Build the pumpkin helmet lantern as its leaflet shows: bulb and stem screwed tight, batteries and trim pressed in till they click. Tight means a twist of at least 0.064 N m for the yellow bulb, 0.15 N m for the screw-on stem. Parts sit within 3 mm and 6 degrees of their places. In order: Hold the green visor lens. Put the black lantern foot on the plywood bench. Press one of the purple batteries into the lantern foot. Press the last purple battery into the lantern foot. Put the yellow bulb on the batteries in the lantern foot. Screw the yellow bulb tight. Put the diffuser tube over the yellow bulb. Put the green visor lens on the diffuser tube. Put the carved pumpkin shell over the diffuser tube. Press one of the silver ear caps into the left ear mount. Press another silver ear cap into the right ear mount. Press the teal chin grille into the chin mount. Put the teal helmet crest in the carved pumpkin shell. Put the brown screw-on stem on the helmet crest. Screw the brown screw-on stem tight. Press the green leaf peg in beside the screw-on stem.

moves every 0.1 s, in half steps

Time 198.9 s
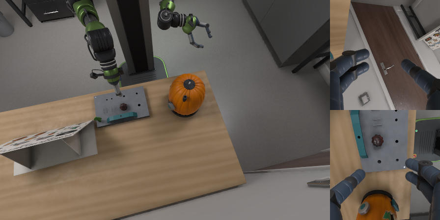C570 R444685346499600503476497597062t500460646i512539647m488540647e400646436 L550690417574552458566453559048t500533645i512468646m488468647e514636508

hold
hold
B505500500
B516501500
B530501500
B540501500
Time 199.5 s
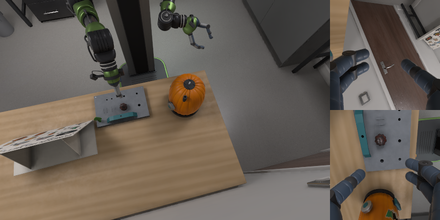C570 R445683342500600502476498597062t500460646i512539647m488540647e402646430 L551689414574552458566453559048t500533645i512468646m488468647e515636503

B541501500
B533501500
B517501500
hold
hold
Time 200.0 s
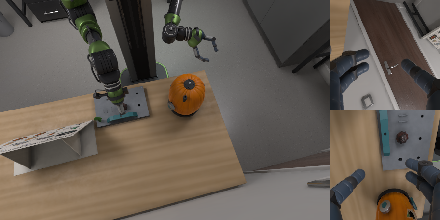C570 R450685325499600504476496597062t500460646i512539647m488540647e405646418 L555690397574553459566453558048t500533645i512468646m488468647e520636490

hold
hold
hold
hold
hold
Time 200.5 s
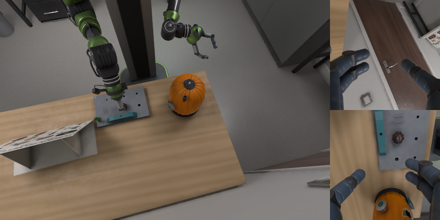C570 R449684328499600503476497597062t500460646i512539647m488540647e405646418 L555690399574552458566453558048t500533645i512468646m488468647e519636490

hold
hold
hold
hold
hold
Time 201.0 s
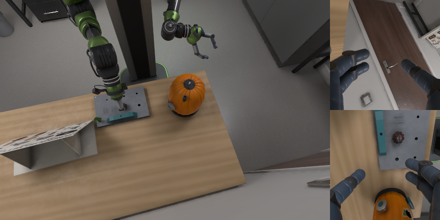C570 R449684328499600503476497597062t500460646i512539647m488540647e405646418 L555689400574552458566453559048t500533645i512468646m488468647e519636490

hold
R502542499500502500500t500503500i500497500m500497500
R505582503t500511500i500489500m500489500
R503622505t500511500i500489500m500488500
R499638502t500507499i500494499m500494499
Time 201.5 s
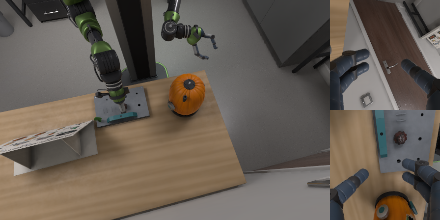C570 R450693328499600503476497597047t500468646i512532647m488532647e405646418 L555690399574552458566453558048t500533645i512468646m488468647e519636490

R496634499t500503500i500497500m500497500
R495618497t500506499i500495499m500495499
R498582499t500514497i500489498m500488498
R498546501t500504499i500497499m500497499
R499518502498498501500t500496501i500502501m500501501
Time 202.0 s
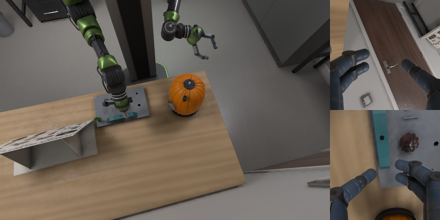C570 R449714327499600503476497597026t500480644i512522645m488522645e405646418 L555690399574552458566453558048t500533645i512468646m488468647e519636490

Rt500492502m500505501
Ri500503501
hold
R498504501
R498524501
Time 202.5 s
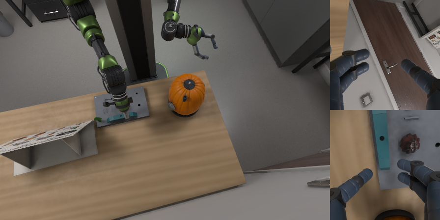C570 R449715327499600503476497597038t500472646i512527647m488527647e405646418 L555690399574552458566453558048t500533645i512468646m488468647e519636490

R499546502
R499558502
R499558502
R501550502499500498500
R501540502
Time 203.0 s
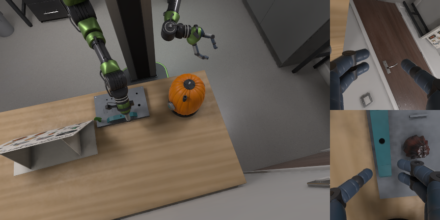C570 R449724327499600503476497597038t500472646i512527647m488527647e406646416 L555690399574552458566453558048t500533645i512468646m488468647e519636490

R501528502
R499520502
R498512501
hold
hold
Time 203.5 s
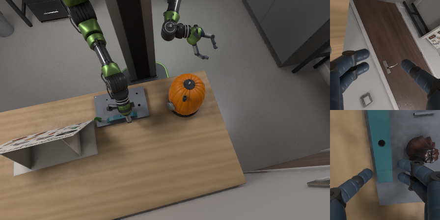C570 R449728327500600503476497597038t500472646i512527647m488527647e406646415 L555690399574552458566453558048t500533645i512468646m488468647e519636490

hold
hold
Rt500505500i500495500m500495500
hold
Rt500505500i500495500m500495500
Rt500505500i500495500m500495500
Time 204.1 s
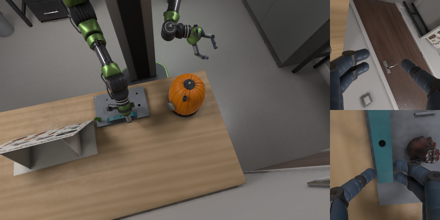C570 R449728327500600503476497597029t500477646i512522647m488523647e406646415 L555690399574552458566453558048t500533645i512468646m488468647e519636490

Rt500505500i500495500m500495500
Rt500505500i500495500m500495500
Rt500505500i500495500m500495500
Rt500501500i500499500m500499500
Rt500505498i500496499m500496499
Rt500510496i500492497m500493497
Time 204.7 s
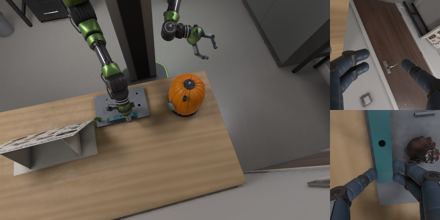C570 R449728327500600503476497597021t500481646i512519647m488519647e406646415 L555690399574552458566453558048t500533645i512468646m488468647e519636490

Rt500514494i500490496m500490496
Ri500490496
R501492502i500489496m500490496
R501478502
R506454500500502500500t500512496
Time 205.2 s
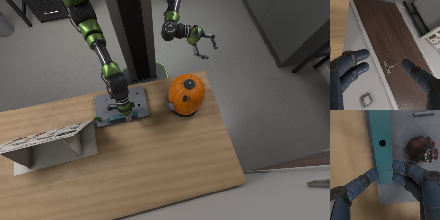C570 R449727327500600503476497597019t500482645i512518647m488518646e406646416 L555690399574552458566453558048t500533645i512468646m488468647e519636490

R516430500504506499500
R542416493508514500500
R570410484512524499500
R599412474515536500500
R614416470515544502500
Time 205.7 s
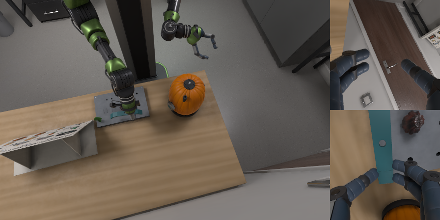C570 R460712325501600508488492599019t500482645i512518647m488518646e410645411 L555689400574552458566453559048t500533645i512468646m488468647e519636490

R624420470511548503500
R627420471509550502500
R626420477505552503500
R626418484502554501500
R627418494501554502500
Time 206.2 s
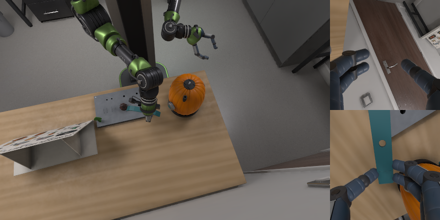C570 R484697320503599513522487597019t500482645i512518646m488518646e426639396 L555690399574552458566453558048t500533645i512468646m488468647e519636490

R627418502499552502500
R627418512497552503500
R626420525497552503500
R623420536495552503500
R620422549495550503500
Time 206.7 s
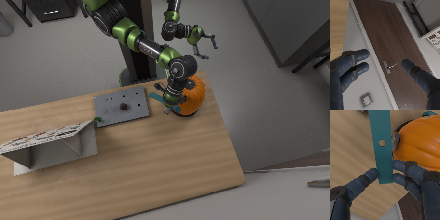C570 R508683323505599509553490584019t500482645i512518646m488518646e445628388 L555690399574552458566453558048t500533645i512468646m488468647e519636490

R617424560493550504500
R614428574493548506500
R604442582491546506500
R593464585491540506500
R569496573493530506500
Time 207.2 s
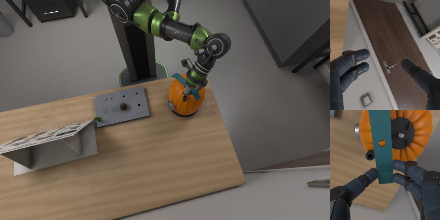C570 R529672337503600503576496565019t500482645i512518646m488518646e463615388 L555690399574552458566453559048t500533645i512468646m488468647e519636490

R540526550497520505500
R517538527
R503532512
hold
hold
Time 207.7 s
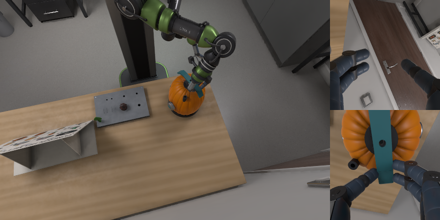C570 R533677341501600502580498560019t500482645i512518646m488518646e469609390 L555690399574552458566453558048t500533645i512468646m488468647e519636490

hold
hold
R496502501
R493504498
R493504498
hold
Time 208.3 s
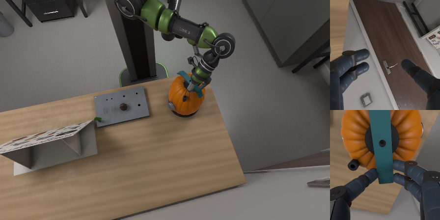C570 R532678341501600502580498560019t500482645i512518646m488518646e469609389 L555690399574552458566453558048t500533645i512468646m488468647e519636490

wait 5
R496496501
hold
hold
hold
R497502503
R497506503
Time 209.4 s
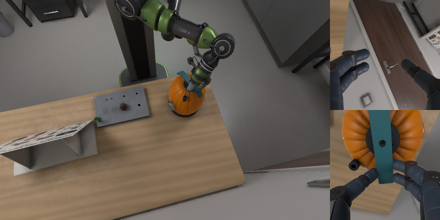C570 R532678341501600502580498560019t500482645i512518646m488518646e469609389 L555690399574552458566453558048t500533645i512468646m488468647e519636490

R497510503
R499512502
R499514502
R497516503
R496514501
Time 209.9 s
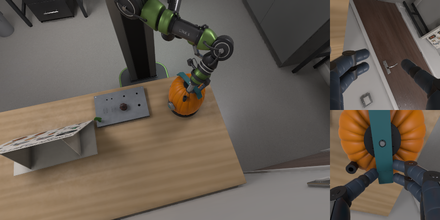C570 R532681341501600502580498560019t500482645i512518646m488518646e469609389 L555690399574552458566453558048t500533645i512468646m488468647e519636490

R496512501
R498508501
R498506501
R499504502
hold
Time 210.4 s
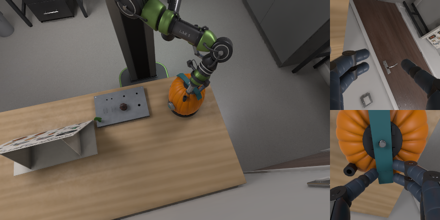C570 R532683341501600502580498560019t500482645i512518646m488518646e470608389 L555690399574552458566453558048t500533645i512468646m488468647e519636490

R497500503
hold
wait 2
Rt500506498i500494498m500495499
Rt500499500i500499500m500499500
Rt500498500i500502500m500502500
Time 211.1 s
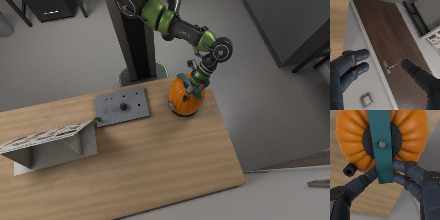C570 R532683341502600502580498560020t500481645i512518646m488518646e470608389 L555690399574552458566453558048t500533645i512468646m488468647e519636490

Rt500498500i500503500m500503500
Rt500497500i500505500m500504500
Rt500492500i500509500m500508500
Rt500485500i500519500m500514500
Ri500520500
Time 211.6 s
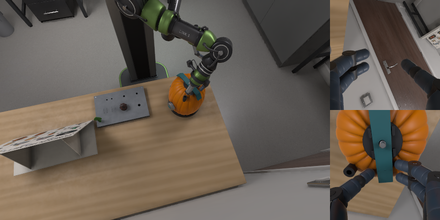C570 R532683341501600502580498560036t500473645i512525646m488526646e470608389 L555690399574552458566453558048t500533645i512468646m488468647e519636490

Ri500518500m500509500
Ri500507500
Ri500498500
hold
Ri500495500
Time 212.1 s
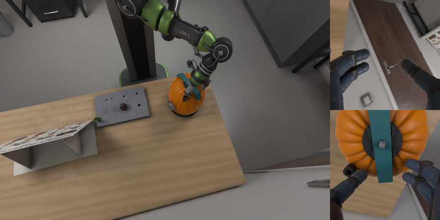C570 R532683341501600502580498560055t500464645i512538646m488535646e470608389 L555690399574552458566453558048t500533645i512468646m488468647e519636490

hold
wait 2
R496488501
R496472501
R486458493499498498500
R462448483
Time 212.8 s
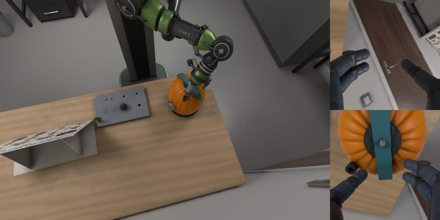C570 R532680341502600502580498560054t500464645i512536646m488535646e469609389 L555690399574552458566453558048t500533645i512468646m488468647e519636490

R429458473499496496500
R397480469499494496500
R372506476499492496500
R356524486501494496500
R353536497501494496500
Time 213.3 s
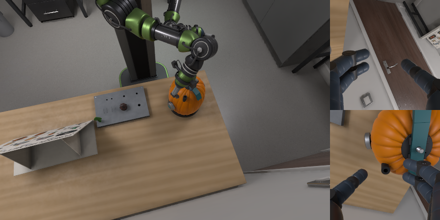C570 R515677336504600501578496563054t500464645i512536646m488535646e453625392 L555690399574552458566453558048t500533645i512468646m488468647e519636490

R353542507
R355546513
R355550515500502500500
R357552514501506502500
R357556513501508502500
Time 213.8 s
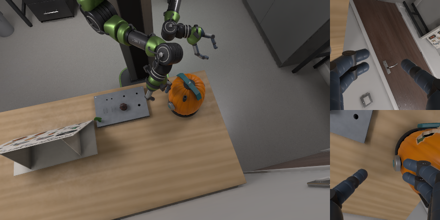C570 R488686337506600502577494563054t500464645i512536646m488535646e431639401 L555690399574552458566453558048t500533645i512468646m488468647e519636490

R358558510499510502500
R357560508499510504500
R360560510497512505500
R362562509497512505500
R364564511497514505500
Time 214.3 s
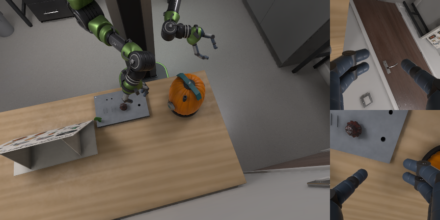C570 R461697338504600501581496558054t500464645i512536646m488535646e414644411 L555690399574552458566453558048t500533645i512468646m488468647e519636490

R367568512498514507500
R383572512498514507500
R408576512
R438566508499506504500
R467544507
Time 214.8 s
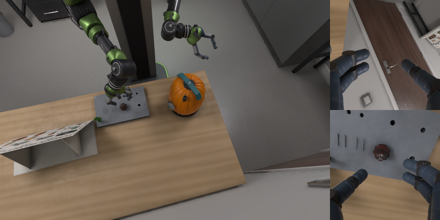C570 R441711340501600500586499552054t500464645i512536646m488535646e406646419 L555690399574552458566453558048t500533645i512468646m488468647e519636490

hold
hold
hold
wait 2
R498500501
R500516500
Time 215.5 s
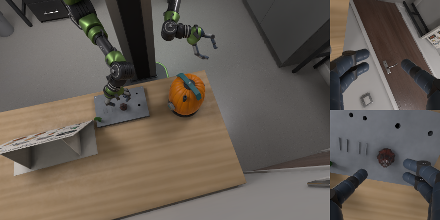C570 R439714340500600500586500551054t500464645i512536646m488535646e405646419 L555690399574552458566453558048t500533645i512468646m488468647e519636490

R502546499500502500500
R502570501
R502578501
R501572502
R501558502
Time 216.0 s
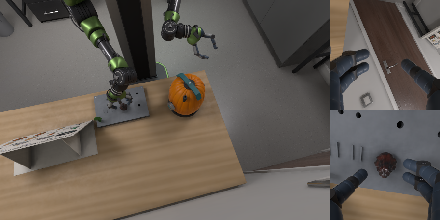C570 R439725340500600500586500550054t500464645i512536646m488535646e407646417 L555690399574552458566453558048t500533645i512468646m488468647e519636490

R501544502
R499532502
R499522502
hold
hold
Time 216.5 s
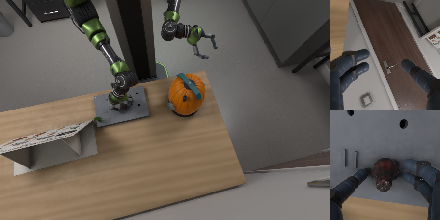C570 R439731340500600500586500550054t500464645i512536646m488535646e408645415 L555690399574552458566453558048t500533645i512468646m488468647e519636490

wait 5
R500500500
hold
hold
hold
Rt500504500i500496500m500496500 Lt500497500i500503500m500503500
Rt500505500m500495500 Li500502500
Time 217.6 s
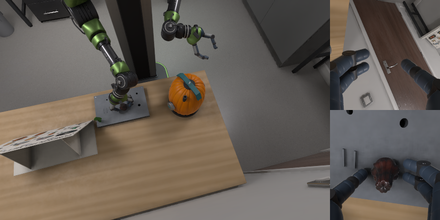C570 R440732340500600500586500550053t500464645i512535646m488534646e408645415 L555690399574552458566453558048t500533645i512468646m488468647e519636490

Ri500496500 Li500503500
Rt500505500i500496500m500495500 Lt500497500i500503500m500503500
Rt500505500i500496500m500496500 Lt500492498i500507499m500507499
Rt500505500i500496500m500496500 Lt500498500i500501500m500502500
Rt500505500i500496500m500496500 Lt500501500i500499500m500499500
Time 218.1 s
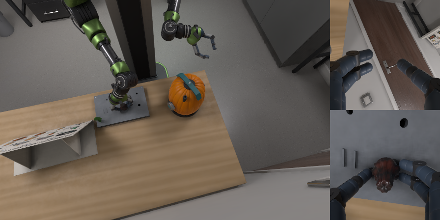C570 R440732340500600500586500550040t500472645i512529646m488528646e408645415 L555690399574552458566453558035t500526644i512474646m488474646e519636490

Rt500499500i500496500m500496500 Lt500504501
Rt500502499i500499500m500499500
Rt500507498i500496499m500495499
Rt500514496i500493498m500493498
Rt500514496i500492498m500491498
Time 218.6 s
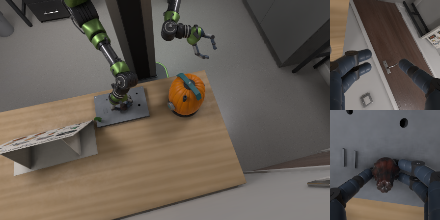C570 R440732340500600500586500550036t500474645i512528646m488526647e408645415 L555690399574552458566453558041t500530645i512472646m488472646e519636490

R499496502i500490498m500490497 L494500500498502501500
R499484502 L470500489491508504500
R502466501500498500500 L444500477482516509500
R519446501500490500500 L419498465475524515500
R538432503500478500500 L406496458472530520500
